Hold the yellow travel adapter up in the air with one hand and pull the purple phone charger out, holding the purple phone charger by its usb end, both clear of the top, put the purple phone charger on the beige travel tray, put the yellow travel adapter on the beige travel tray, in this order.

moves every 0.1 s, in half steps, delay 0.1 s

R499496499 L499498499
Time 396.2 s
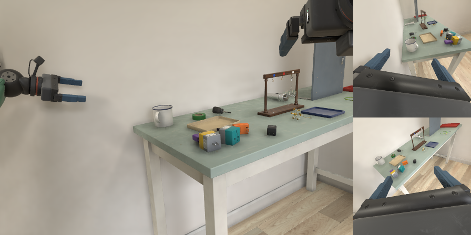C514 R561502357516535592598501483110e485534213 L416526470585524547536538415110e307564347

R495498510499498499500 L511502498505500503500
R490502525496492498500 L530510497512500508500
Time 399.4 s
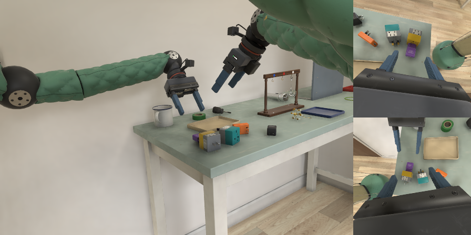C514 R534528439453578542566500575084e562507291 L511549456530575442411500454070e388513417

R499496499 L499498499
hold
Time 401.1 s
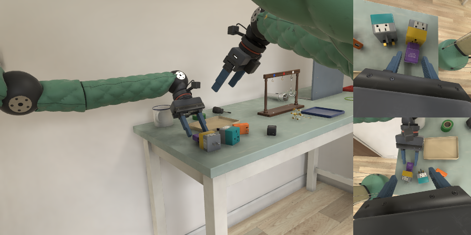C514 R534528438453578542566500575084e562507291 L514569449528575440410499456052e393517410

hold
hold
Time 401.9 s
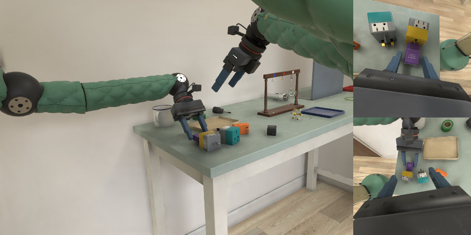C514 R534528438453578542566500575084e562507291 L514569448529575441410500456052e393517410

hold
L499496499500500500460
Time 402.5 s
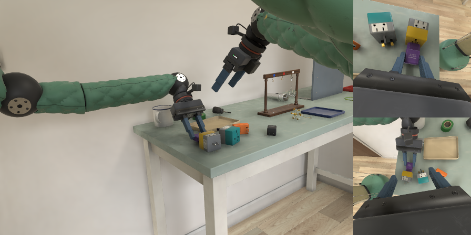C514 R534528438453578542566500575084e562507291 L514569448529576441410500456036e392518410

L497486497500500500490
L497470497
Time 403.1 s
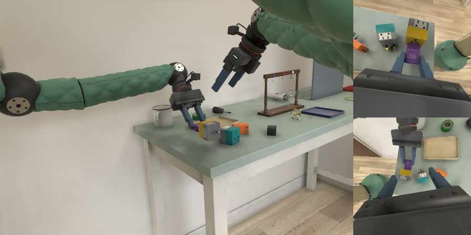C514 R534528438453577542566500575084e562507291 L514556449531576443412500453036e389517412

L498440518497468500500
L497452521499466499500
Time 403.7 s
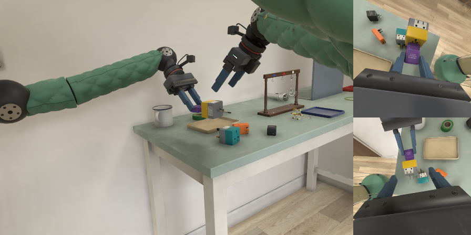C514 R534528438453578542566500575084e562507291 L514545455547576454431500428036e383522411

hold
L497494500
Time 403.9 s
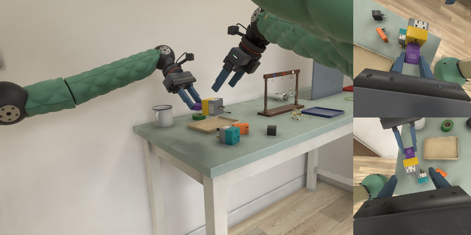C514 R534528438453578542566500575084e562507291 L514544455549575456433500426036e382523411

L497496500500500500500
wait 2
R488510505500500500496
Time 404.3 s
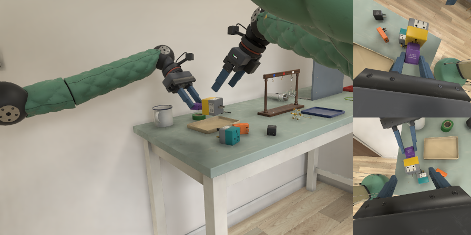C514 R534528439453578542566500575084e562507291 L514544456549575456433499425036e382523411

R478526514
R469540522
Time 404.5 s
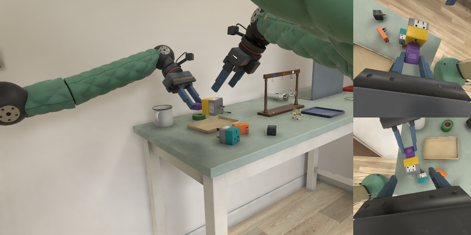C514 R533530439452577542566500575080e561509292 L514544455549575456433499425036e382523411

R469544525499502499495
R470540521
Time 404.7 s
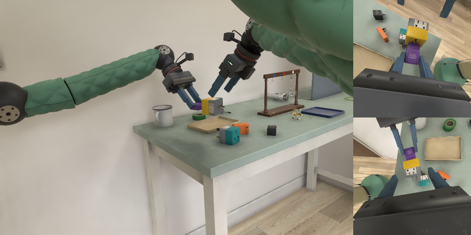C514 R530534442452578542566500575075e559512295 L514544455549575456433499426036e382523411

R475534517501500499495e476534527
R479526513 L497494497
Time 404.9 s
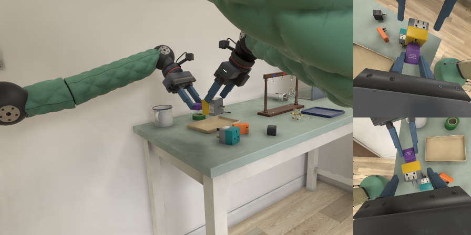C514 R527539444453578542567501574070e557515297 L514544456549575456433499426036e382523411

R484518509500500500495
R490508506
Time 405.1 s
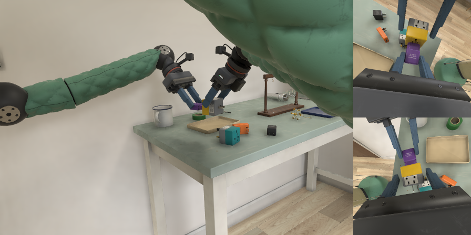C514 R525542446453578542566500575065e555517298 L514544455549575456433499426036e382523411

R491504502
hold
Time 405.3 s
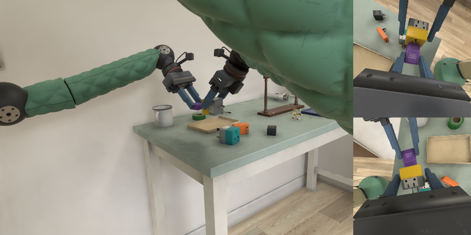C514 R524543447453578542566501575065e555517298 L514544455549575456433499426036e382523411

R497498497
R499496499501500499460
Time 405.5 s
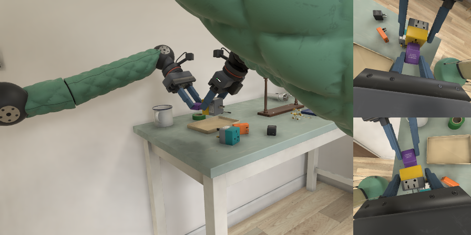C514 R524543447453578542567500575065e555517298 L514544455549575456433499425036e382523411

R499496499501500499460
R496498498500500500460
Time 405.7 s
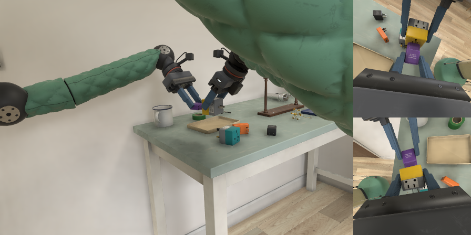C514 R524543447453578542567500575050e555517298 L514544455549575456433500426036e382523411

R496498498500500500490
R496498498500500500490
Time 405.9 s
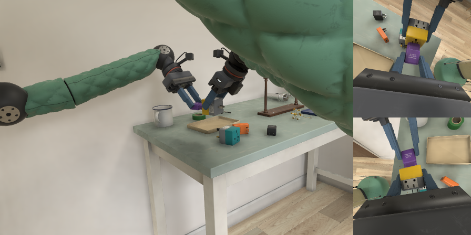C514 R524543447453578542567500575050e555517298 L514544455549575456433500426036e382523411

R497496500500500500490
hold
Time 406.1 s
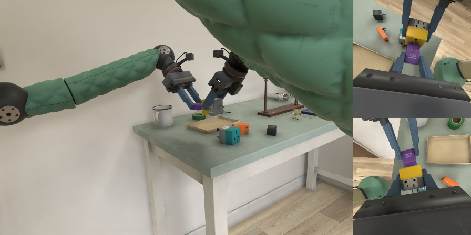C514 R524543447453578542567500575050e555517298 L514544455549575456433499426036e382523411

hold
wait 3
L491496502
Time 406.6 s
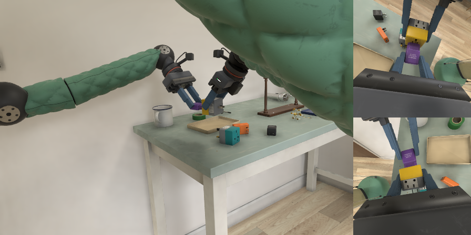C514 R524543447453578542567500575050e555517299 L514544456549575456433499426036e382523411

L485496508
R497498497 L478496517
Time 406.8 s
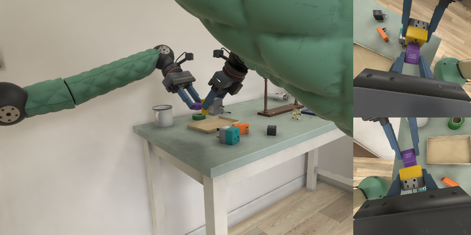C514 R524543447453577542567500575050e555517299 L514544456549575456433500426036e382523411

L470496524
L461496532
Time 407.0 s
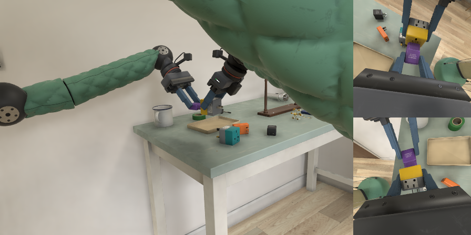C514 R523543447452577542567500575050e554518299 L512544458549575455433499426036e381523412

L461494532
L469494525
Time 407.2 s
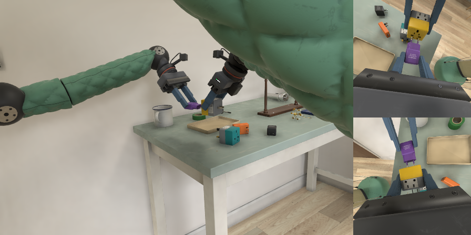C514 R524544447453578542567500575050e555517298 L508544461549575456433500425036e378523413

L473496518
L484496509
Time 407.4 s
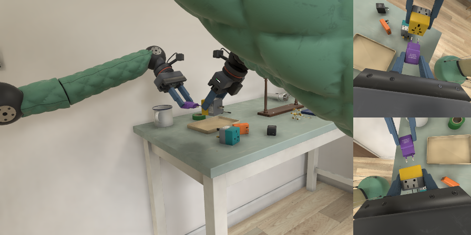C514 R524543447453578542567500575050e555517298 L505544464549575456433499425036e377523414

hold
L499496499
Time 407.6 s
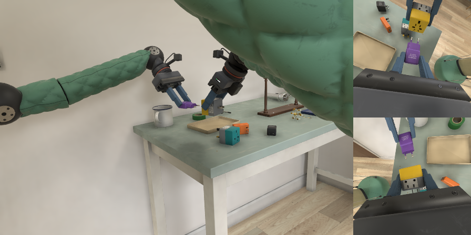C514 R524544447453578542567500575050e555517298 L505544464549575456433499426036e376523414

R499496499
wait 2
R505496503500502500500 L503500503500490500500
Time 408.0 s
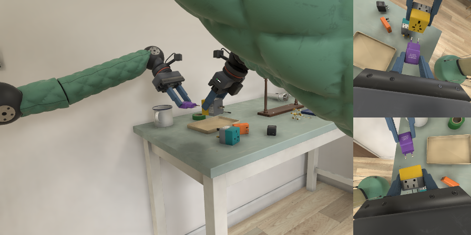C514 R524544447453578542567500575050e555517298 L505544464549575456433499426036e376523414

R515496511500504500500 L509504508500482500500e508496500
R522496518500504500500 L515506514500474500500
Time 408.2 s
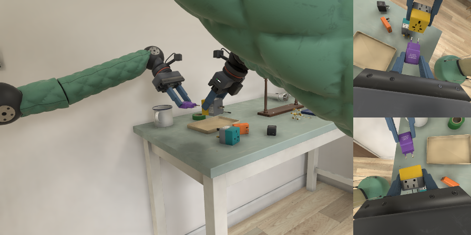C514 R525544447453578542567500574050e555517299 L505544465550575457435499424036e376523414

R526498523501506499500 L520508520501468499500
R530500524500506497500 L521510521501464499500
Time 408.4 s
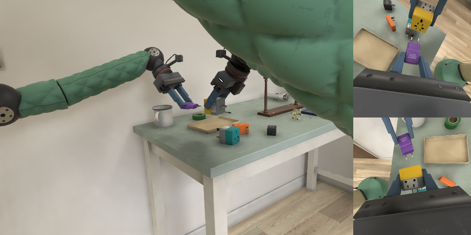C514 R528544450454578543568501573050e555517301 L507545467555575463445499417036e376525413

R534498526499506499500 L521512521500462500500
R539498529500508500500 L523510523500460500500
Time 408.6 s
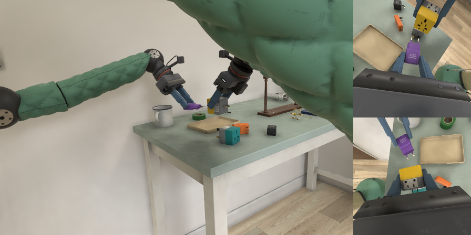C514 R530544452455578544570500572050e555517302 L509547469558575468453499412036e376526412

R542498532500510500500 L521510524501462499500
R545498535501510499500 L520512522501460499500
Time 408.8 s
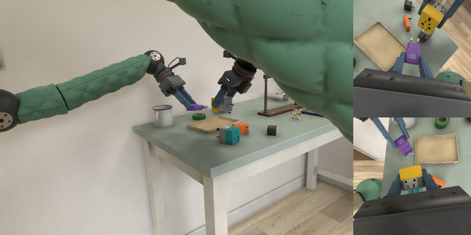C514 R536544456456578545572501569050e555517306 L513548472563575479469499405036e377528409

R542498535501508499500e486508545 L518512524500460500500
R542498535501508499500 L520512522500460500500
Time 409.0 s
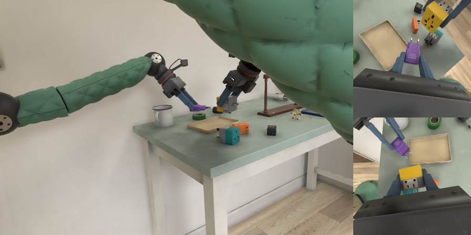C514 R541545460458578546574500567050e554517309 L515550474565575488483499401036e378530406

R542498535500510500500 L520512525503460500500
R543498534500510500500 L518512524503460500500
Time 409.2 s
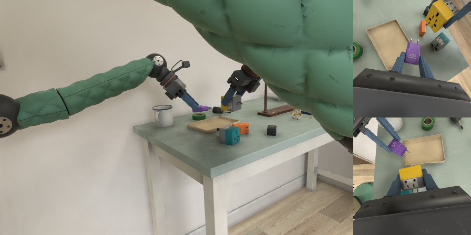C514 R545545464459578548576500565050e554517313 L517552477566575497497499400036e380531404

R539500529501508499500 L518512524500462500500e530494489
R535498528501506499500 L519518521500464500500e533492489
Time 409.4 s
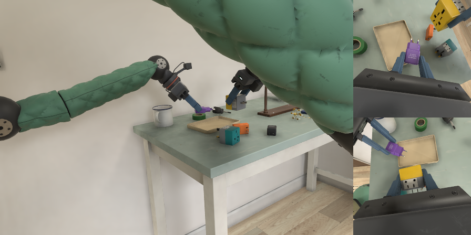C514 R550545467460578549578501562050e553517316 L519553480566575507511500401036e382531402

R530498524500506500500 L514526519501468499500e533492486
R526496523500506500500 L509540513501474499500e531494483
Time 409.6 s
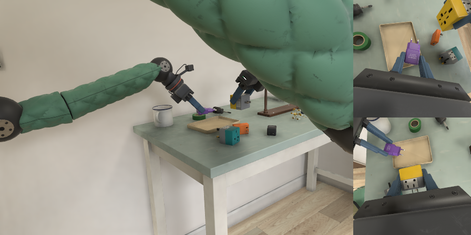C514 R553546469461578550579500561050e553517317 L521555482564575513520499402036e383531401

R524496518501506499500 L504554507500482500500e526494487
R520496517 L501554501
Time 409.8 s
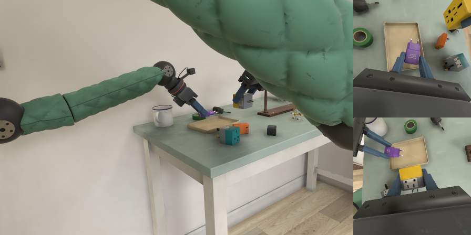C514 R556546472462578550580501560050e553516320 L523559484563575519530499405036e385532399

R516496512499504499500 L500542500
R511496509499504499500 L497530500
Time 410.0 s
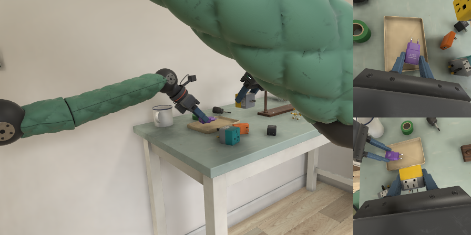C514 R559546475463577551581500558050e553516323 L523567484562575521533499406036e386533397

R508496506 L496518498
L497508497
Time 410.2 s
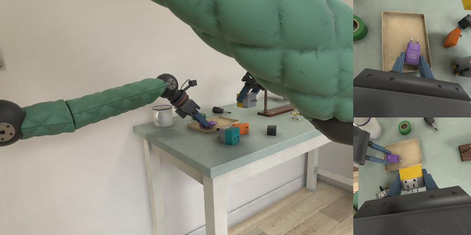C514 R560546475464578551582500557050e553515324 L523570484562575521533499406036e386533397

L497502497
R499496499
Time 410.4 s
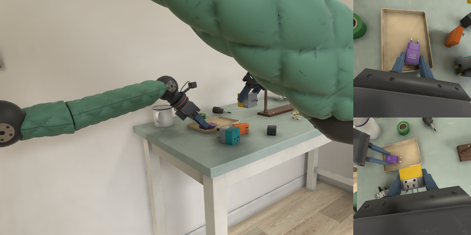C514 R560546476464578552582500557050e553515324 L523571484562575522533499406036e386533396

hold
L496498498500500500524
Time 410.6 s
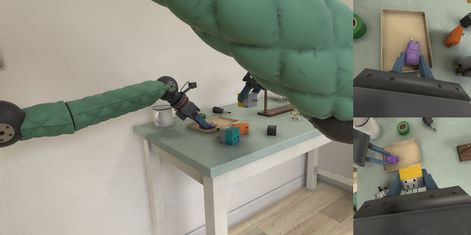C514 R561546476464578552582500557050e553515324 L523571484563575522533500406036e386533396

hold
hold
